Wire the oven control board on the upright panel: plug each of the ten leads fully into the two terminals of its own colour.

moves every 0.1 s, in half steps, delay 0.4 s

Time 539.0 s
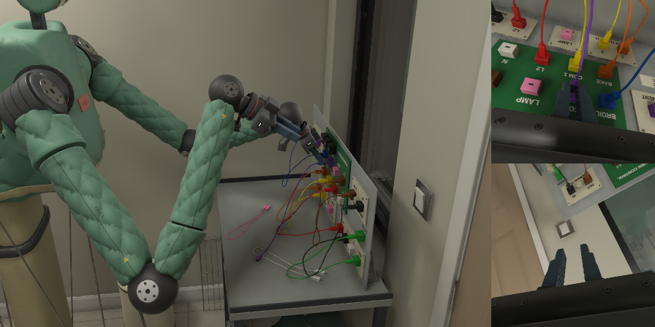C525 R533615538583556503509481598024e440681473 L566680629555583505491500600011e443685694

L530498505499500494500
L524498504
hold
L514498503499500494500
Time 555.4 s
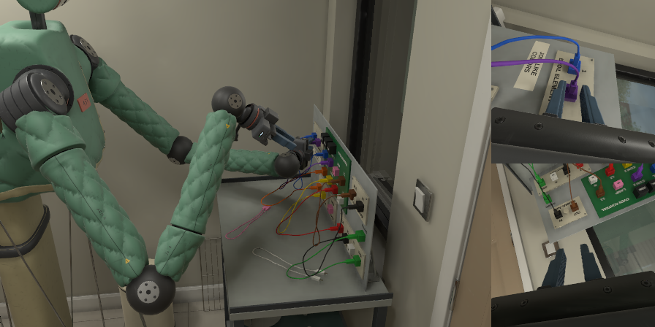C525 R532628554579560513497483598024e437688479 L563680673550500586500400500024e431694697

R485580599493474507500 L419472535433490486500e440550423
R487584601493472507500 L426470542429492484500e455532440
R489582601491472507500 L432470540429492482500e463524445
R487582601491472507500 L432468538431492480500e467522441
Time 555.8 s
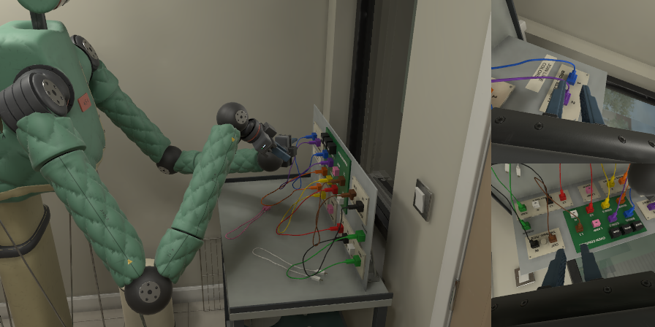C525 R529650578570567527476487596024e434694486 L544678669548517586496402522024e418705690

R486582597492472505500 L431466536434494478500
R484582597492472505500 L431462534434496476500
R484580597492474505500 L433460530436496476500
R483582599492474505500 L441464527444498479500
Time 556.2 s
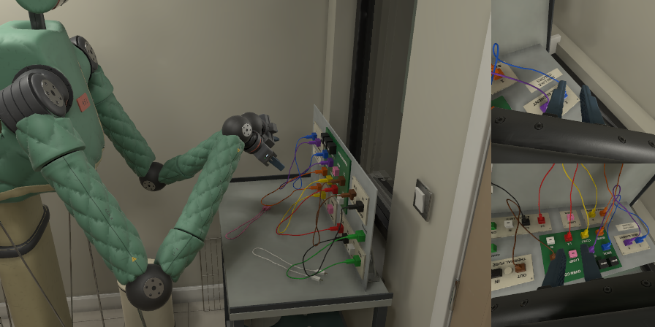C525 R526668599559572536458490590024e434698494 L528672677547553570483427567024e405714676

R485584599490472503500 L454470522453498482500
R486584597490472503500 L468480517467498487500
R486582595490472503500 L481486510481498492500
R487588585492474503500 L490492505492500497500
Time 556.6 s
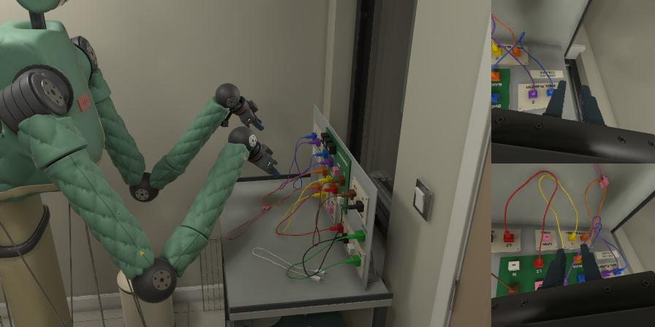C525 R524684618550576541443493582024e435700504 L515665683555571544473465590024e398718662

R488592573492478501500
R490588549494486499500
R494576524498492500500
R495554508
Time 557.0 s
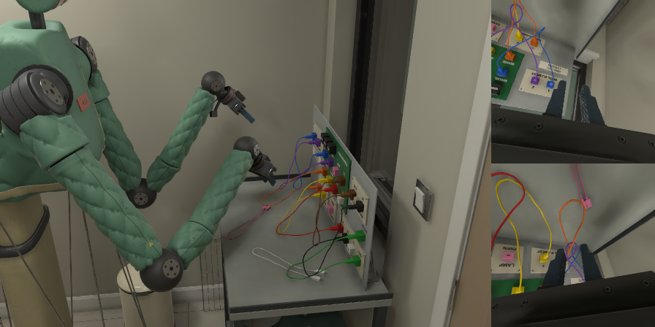C525 R521705641537582544426498567024e439701515 L506660687564574520470499595024e398718652

R496532500
R498512498
hold
hold
